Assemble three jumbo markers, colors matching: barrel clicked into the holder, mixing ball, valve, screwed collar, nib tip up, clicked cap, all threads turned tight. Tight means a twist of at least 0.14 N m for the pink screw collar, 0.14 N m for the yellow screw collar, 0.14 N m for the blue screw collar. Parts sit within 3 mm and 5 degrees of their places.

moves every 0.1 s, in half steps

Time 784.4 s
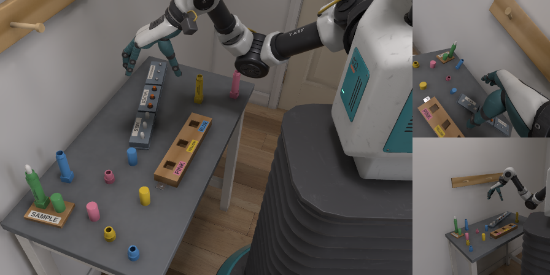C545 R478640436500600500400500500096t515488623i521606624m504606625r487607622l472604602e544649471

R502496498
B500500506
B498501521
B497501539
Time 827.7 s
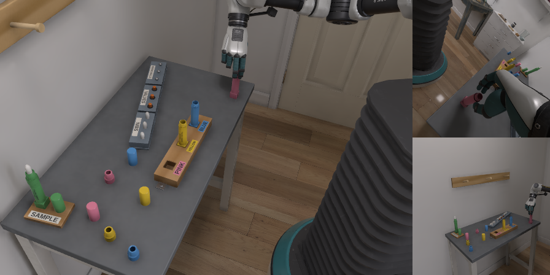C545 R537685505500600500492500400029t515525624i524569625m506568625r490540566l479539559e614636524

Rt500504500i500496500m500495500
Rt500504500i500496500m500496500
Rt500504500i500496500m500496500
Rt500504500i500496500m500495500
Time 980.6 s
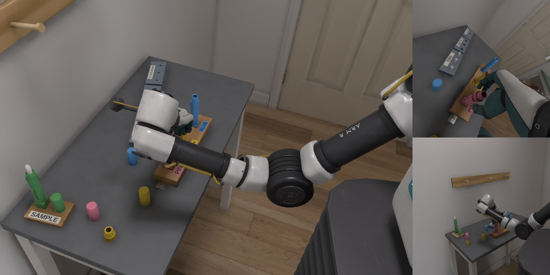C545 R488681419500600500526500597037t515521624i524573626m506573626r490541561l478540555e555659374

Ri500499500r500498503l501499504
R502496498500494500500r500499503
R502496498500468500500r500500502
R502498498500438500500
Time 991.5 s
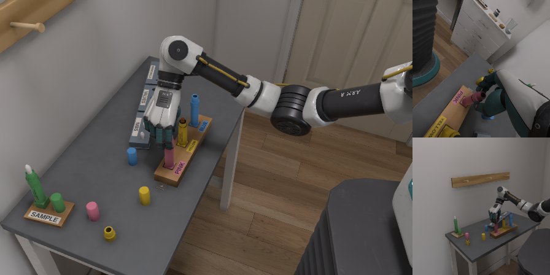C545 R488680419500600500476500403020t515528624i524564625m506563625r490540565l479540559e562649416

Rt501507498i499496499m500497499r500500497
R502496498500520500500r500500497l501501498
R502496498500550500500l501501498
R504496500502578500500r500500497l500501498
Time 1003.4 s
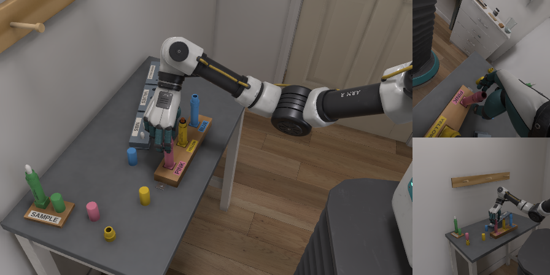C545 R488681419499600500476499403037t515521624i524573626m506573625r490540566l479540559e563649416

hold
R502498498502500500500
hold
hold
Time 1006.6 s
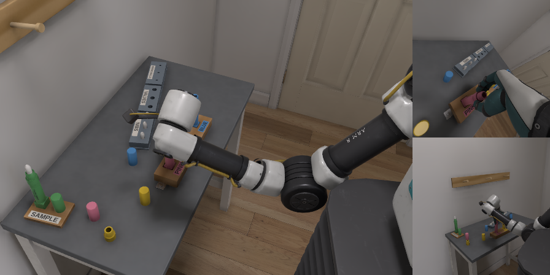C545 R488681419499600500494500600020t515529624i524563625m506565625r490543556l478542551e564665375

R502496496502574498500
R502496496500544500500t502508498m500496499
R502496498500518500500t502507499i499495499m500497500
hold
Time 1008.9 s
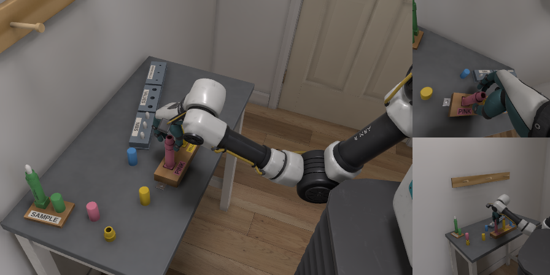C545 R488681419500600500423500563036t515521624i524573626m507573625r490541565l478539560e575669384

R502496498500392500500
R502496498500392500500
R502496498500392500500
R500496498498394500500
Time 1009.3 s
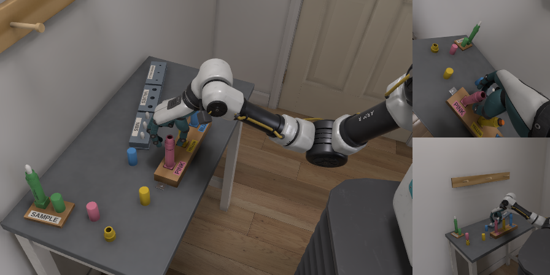C545 R488681419500600501400500493036t515521624i524573626m507573625r490540566l478539560e584665406

R500496500498392498500
R500496500498394500500
R500496500498392500500
R500496500498392500500
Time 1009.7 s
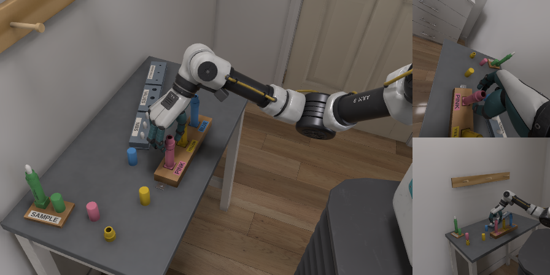C545 R488681419500600501431500428036t515521624i524573626m507573625r490540566l478539560e579655419

R498494498498402500500
R500494498500416500500
R502494496500442500500
R502494498500470500500
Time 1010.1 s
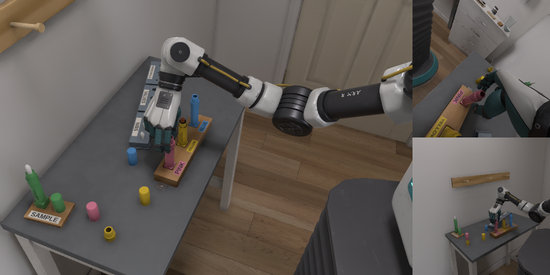C545 R488681419499600500475500403036t515521624i524573626m507573625r490540566l478539560e564649416

hold
hold
hold
R504498498502502498500t500505500i500494500m500495500
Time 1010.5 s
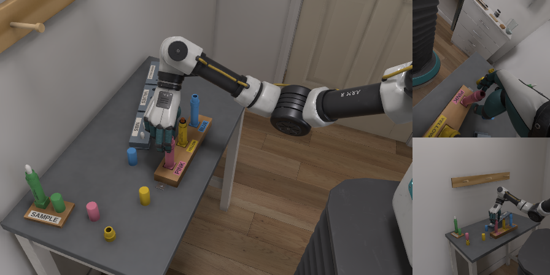C545 R488681419500600500477500403036t515521624i524573626m507572625r490540566l478539560e562649416

R506500497
Rt500505500i500494500m500495500
Rt500504500i500494500m500495500
Rt500504500i500494500m500495500
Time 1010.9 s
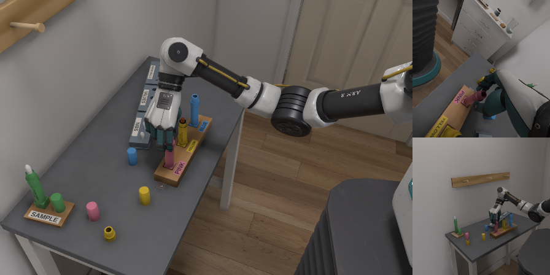C545 R488681419500600500476500403023t515528624i524565626m507566626r490540566l478539560e563649416

Rt500504500i500498500m500495500
Rt500501499i500497499m500499499
R502496498500516500500t500505499i499496499m500498499r500500499l501500499
R502496500500544500500t500509497i499493498m499496498r500500497l501500497
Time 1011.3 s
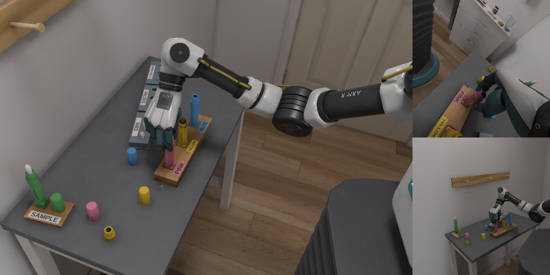C545 R488681419501600500469500405021t515528624i524564626m507564625r490540566l479539559e564650416

R504496500502572500500t500510497
R504496500502592500500t502510497m500496498r500500497
R504496498500602502500t503510497i499493498m500495498r500500497l501500497
R502496496500608502500t503510498
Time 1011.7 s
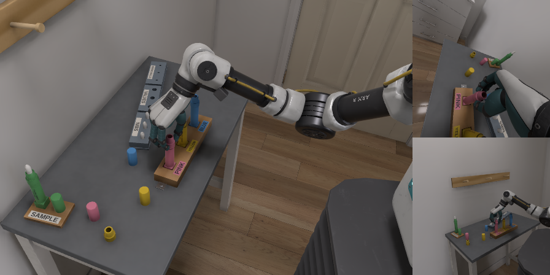C545 R489681419501600500418501442019t514529624i524563626m506564625r490540562l479539556e579655420

R502496496502608502500r500500497
R502496496502608502500r500500497l500500498
R502496496502608502500
R502496496502610500500t503511497r500501497l500500498
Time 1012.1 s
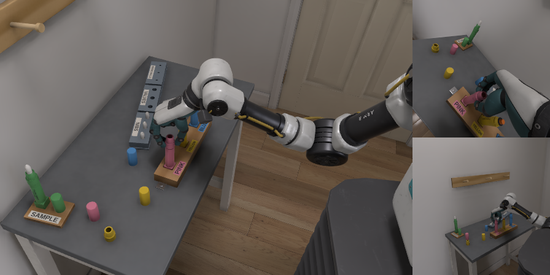C545 R489681419500600500401500513019t514529624i524563626m506564625r490540559l479539553e584665407

R502496496502610500500
R502496496502608500500
R502496496502608500500t503510497r499501499l500501499
R502496496502608498500
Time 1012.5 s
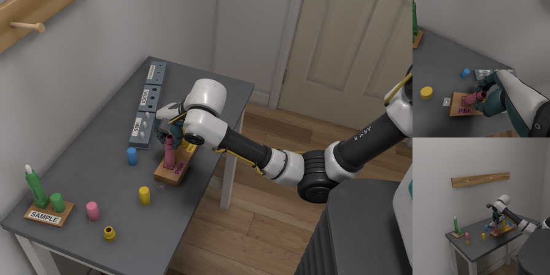C545 R489682419500600500436500577019t515529624i524563626m506564625r490541557l479540552e575670384

R502496496502610498500
R500496496502610498500r500502499l500501499
R499496494502598498500
R499496494502582498500
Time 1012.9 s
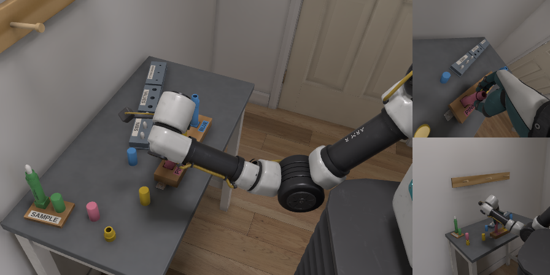C545 R488682419500600500501500600019t515529624i524563626m506564625r490543556l478541551e562664374

R502496496502558500500
hold
R502496498500508500500
hold
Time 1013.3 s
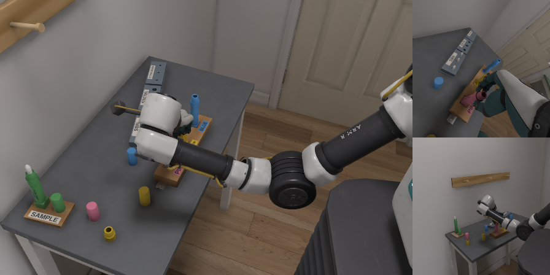C545 R488682419500600501520499598019t515529624i524563626m506564625r490543556l478541551e556660374

hold
Rt503508498i499495498m500497499
Rt501503500i500498500m500499500
Rt500499500i500501500m500501500
Rt500497500i500503500m500503500
R502496498t500495500i500505500m500505500
Rt500492500i499510500m500508500r500498504l500500503
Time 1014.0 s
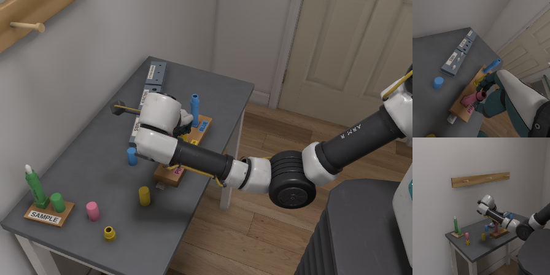C545 R488682419501600501520499598025t515526624i524566626m506567625r490543556l478541551e556660374

Rt500495500i499507500m500506500r500499503l500499503
Rr500498507l501498506
Ri500500499r500500504l500499504
Ri500499500r500500504l500500503
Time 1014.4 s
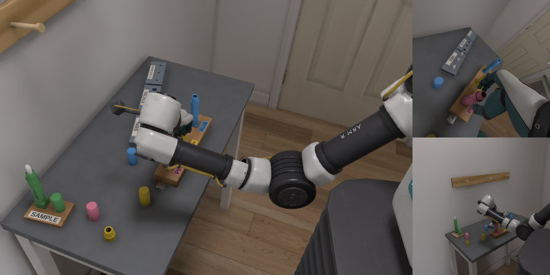C545 R488682419501600501520499598037t515521624i523573625m506573625r490541562l478539556e556660374

R502496498500496500500r500500502l500500502
R502496498500472500500r500500502l501499502
R502498498500442500500l501499502
R504498500500416500500r500500502
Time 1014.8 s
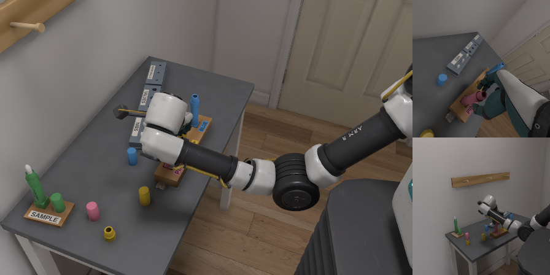C545 R488682419501600500501500600036t515521624i523572626m506573625r490541565l479539559e560663374

R504496500500402500500r500499501
R502496500500396500500r500499501
R502496500500394500500
R502496500498392500500
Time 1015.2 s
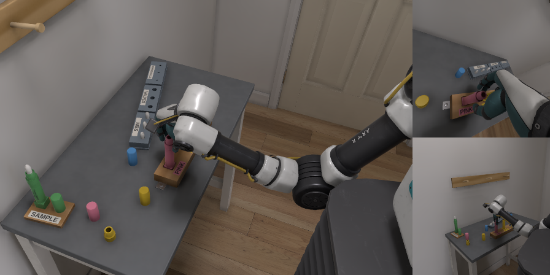C545 R489682419501600501437500577036t515521624i523572626m506573625r490540566l479539559e573669381

R502496498498392500500
R500496498498392500500
R500496498498396500500
R502496498498410500500
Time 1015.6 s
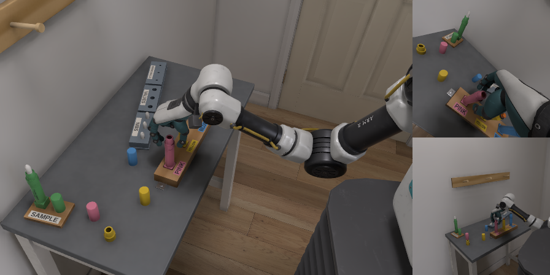C545 R488682419501600501401501514036t515521624i523572626m506573625r490540566l479539559e583667403

R502496498498428500500
R502496498498458500500
R500496500
hold
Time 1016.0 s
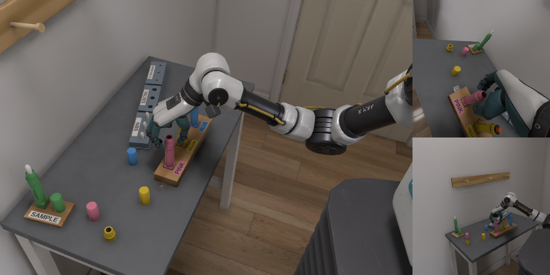C545 R489681419500600501402501480036t515521624i523572626m506573625r490540566l479539559e585662413

hold
hold
Rt500510500i500494499m500490500
hold
Rt500506500i500495500m500495500
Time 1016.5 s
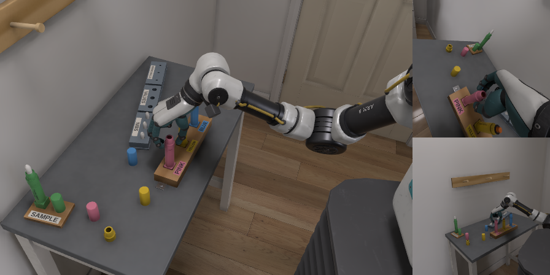C545 R488682419500600500402501480024t515528624i524568625m506565625r490540566l479539559e585662413

Rt500503500i500496500m500497500
Rt500498500i500496500m500500499
Rt501500500i500499500m500499500
Rt501513496i499495498m500494497r500500499l500501499
Rt502525492i498489497m500488496r500500497l501500497
Rt502523492
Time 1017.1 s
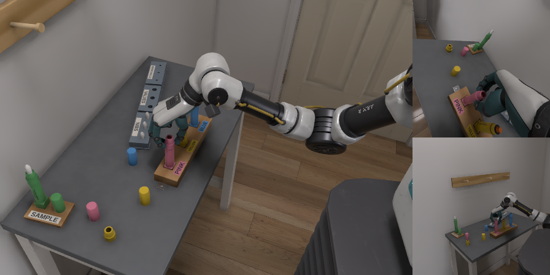C545 R488682419501600500402501481019t515530624i523565625m506563625r490540565l479539558e585662413

Ri499488497m499489496r500500497l501500497
Rt503522492r500500497l501500497
Rm499489495
R502496498500516500500r500500497l500500498
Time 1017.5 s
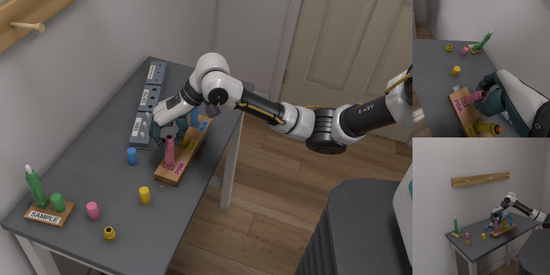C545 R488682419500600500402501480018t515531624i524564625m506563625r490540561l480539555e585662413

R500496498502544500500
R500496496502572500500t503523492i497488496m500489495r500501497l500501498
R500498496502592500500t503524491i497487496m500488495
R502498496502604500500t504528489i497486495m500487494
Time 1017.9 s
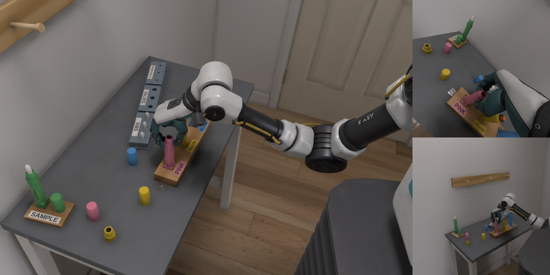C545 R488682419501600500403501523018t515530624i524565625m506563625r491541558l479540552e582668400

R502498496502610500500t504531487i498484494m499485493r499501498l500501499
R500498496502612500500t504530487
R500498496502610500500
R500498496502602500500t509528489i497486495m500486494r500502499l500501499
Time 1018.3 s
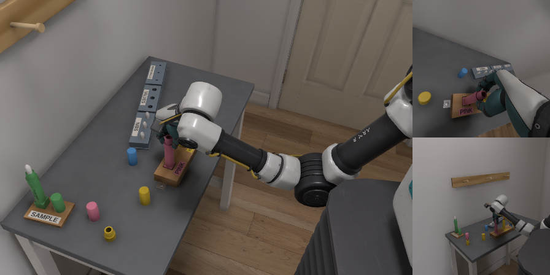C545 R488682419500600500437500578016t510532623i525563625m505562625r490542557l479541552e571669380

R500496498502586500500
R502496498502560498500t514525491i497488496m501486494
R502496498502530498500t515523492i497490497m500487495
Rt516520493i497491497m500489495
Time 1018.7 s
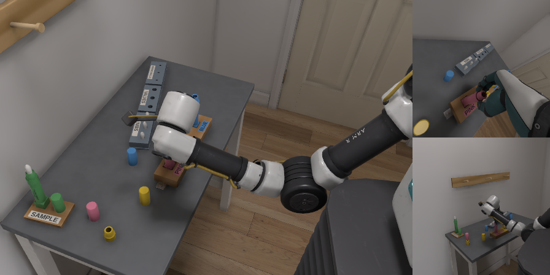C545 R488682419501600501485500599016t507532623i525562625m507563625r490543556l478542551e563665374

Rt517518494i497492497m499491496
Rt516516495i498493498
Rt511512497i498494498m499493497
Rt499505499i500498500m500497499
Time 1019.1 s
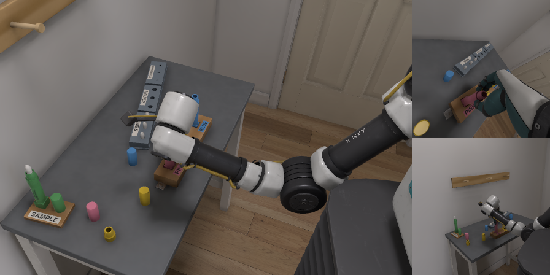C545 R488682419501600501485499599018t515530624i524564625m506564625r490543556l478542551e563665374

Rt494500499i500501500m501500500
Rt494498499i500503500m501502500
Rt496496499i500505500m500504500
Rt501490500i500511500m500510499r500498504l500499504
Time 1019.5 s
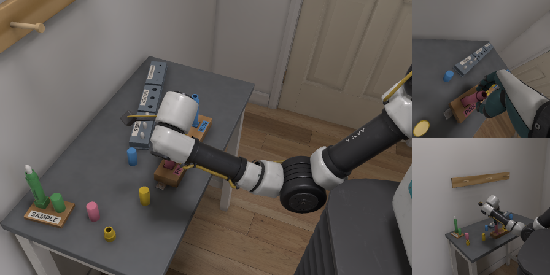C545 R488682419501600501485500599024t509528623i524567625m507566625r490543556l478542551e563665374

Rt504491501i500508500m500509500r500499503l500499503
Rt505494501i500504500m500505500r500498507l501498506
R502494498t504499501r500499504l500500503
R502484498r500500504l500500503
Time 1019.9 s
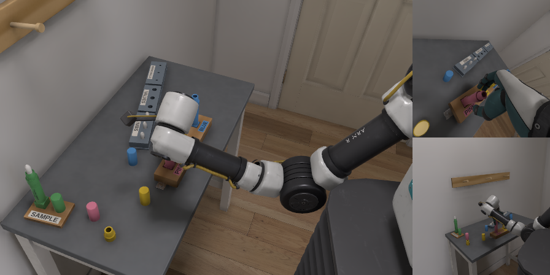C545 R488682419501600501485500599040t514519624i524574625m507574625r490541562l479540556e563665374

R502470498r500500502l500500502
R502458498r500500502
R502456498r500500502
R500464498r500500502l500500501
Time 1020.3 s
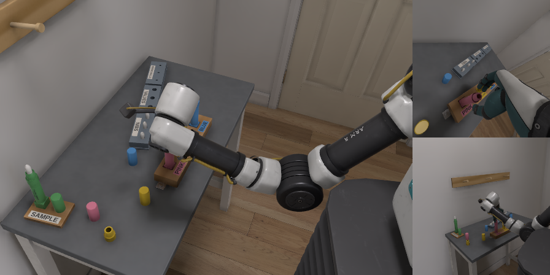C545 R488675419501600501485500599039t515520624i524574625m506574625r490541565l478540558e560663375

R502474498r500499501
R502484498r500499501
Rl501499501
hold
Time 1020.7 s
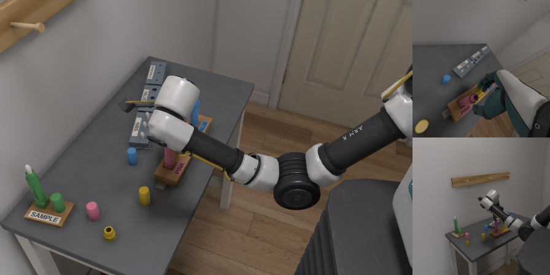C545 R488672419501600501485500599039t515520624i524574625m506574625r490540566l479539559e559662375

hold
R500490498500494500500
R500484496500488500500
R495478488500478502500
R490480477500470502500
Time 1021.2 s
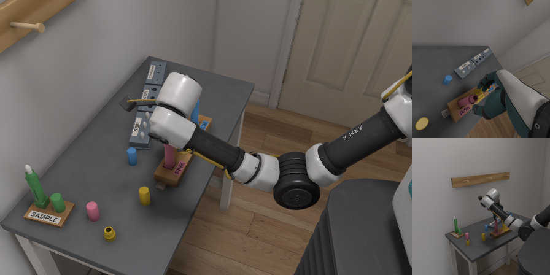C545 R487670418501600501478500597039t515520624i524574625m506574625r490540566l479539560e559662375

R485486467500464500500
R483494463500462500500
R480502462500460500500
R480506462500460500500
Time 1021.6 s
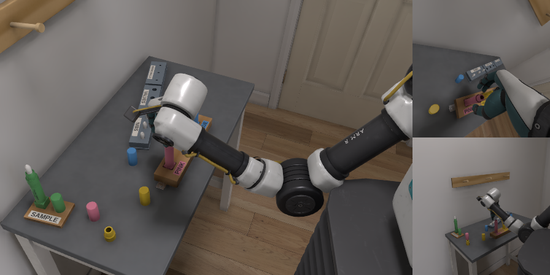C545 R484669412501600501453500588039t515520624i524574625m506574625r490540566l479539560e560663371

R480508462500460500500
R480510462500460502500
R481512464500460502500
R481514464498462500500
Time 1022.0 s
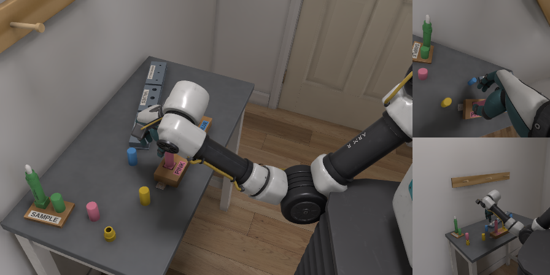C545 R479672404500600501430499572039t515520624i524574625m506574625r490540566l479539560e562664367

R481514464498462500500
R481514464500460500500
R483514463500460502500
R483514463500460502500
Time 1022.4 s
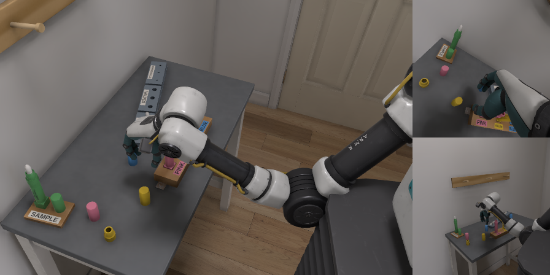C545 R475675397500600501414500550039t515520624i524574625m506574625r490540566l479539560e563665366

R483514465500460500500
R481514466500460500500
R481514466500460500500
R481514464498460502500
